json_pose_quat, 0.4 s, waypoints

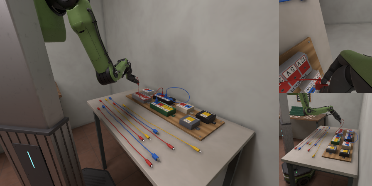R 527 -324 956, 31 -70 -64, 73 61 -32, 1, tips 12 35 125, 17 56 126, 6 45 63, -10 38 58. Base. Camera -501 -531 1258, 92 17 -36, 17 -99 -2
{"arm": {"position": [0.527, -0.324, 0.956], "rotation": [0.296, 0.326, 0.846, -0.300], "gripper": 0.001, "thumb": [0.012, 0.035, 0.125], "index": [0.017, 0.056, 0.126], "middle": [0.006, 0.045, 0.063], "ring": [-0.010, 0.038, 0.058]}, "base": [0.000, 0.000, 0.000]}

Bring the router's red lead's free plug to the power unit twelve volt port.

{"arm": {"position": [0.554, -0.316, 0.901], "rotation": [0.366, 0.437, 0.804, -0.166], "gripper": 0.000, "thumb": [0.016, 0.048, 0.122], "index": [0.019, 0.042, 0.121], "ring": [-0.010, 0.038, 0.059]}}
